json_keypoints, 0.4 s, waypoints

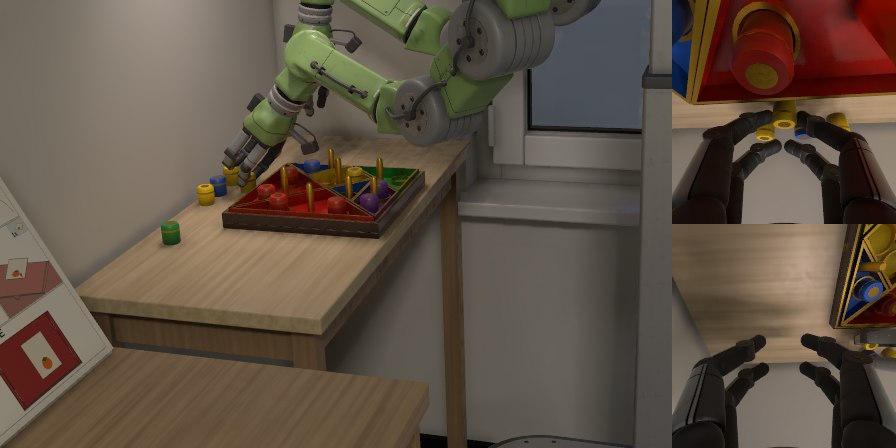R 564 -255 854, 18 0 -98, 0 100 0, 38, tips 18 -27 147, 18 27 147, -18 26 146, -18 -27 146. L 620 -83 779, 61 -8 -79, 12 99 0, 22, tips 18 19 146, 18 -19 146, -18 -10 143, -18 8 143. Base. Camera -202 1566 1340, 35 -87 -34, -94 -35 -6
{"right": {"points": [542.4, -254.8, 972.2, 563.5, -283.6, 854.0, 563.5, -225.4, 854.1], "thumb": [18.4, -27.3, 146.8], "index": [18.4, 26.9, 146.8], "middle": [-18.4, 26.2, 146.1], "ring": [-18.4, -26.5, 146.3]}, "left": {"points": [546.7, -73.7, 873.8, 622.2, -61.9, 778.8, 617.0, -104.0, 779.0], "thumb": [18.4, 19.4, 146.3], "index": [18.4, -19.0, 146.1], "middle": [-18.4, -9.9, 143.1], "ring": [-18.4, 8.4, 143.1]}, "base": [0.0, 0.0, 0.000]}

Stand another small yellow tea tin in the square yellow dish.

{"right": {"points": [542.3, -254.9, 972.1, 563.5, -283.7, 853.9, 563.5, -225.5, 854.1], "thumb": [18.4, -27.7, 146.8], "index": [18.4, 27.2, 146.8], "middle": [-18.4, 26.0, 146.1], "ring": [-18.4, -26.8, 146.3]}, "left": {"points": [543.8, -74.0, 898.0, 618.5, -69.7, 803.1, 615.1, -96.8, 803.2], "thumb": [18.4, 10.3, 142.8], "index": [18.4, -5.8, 141.7], "middle": [-18.4, -5.4, 141.5], "ring": [-18.4, 4.2, 142.3]}, "base": [0.0, 0.1, 0.000]}
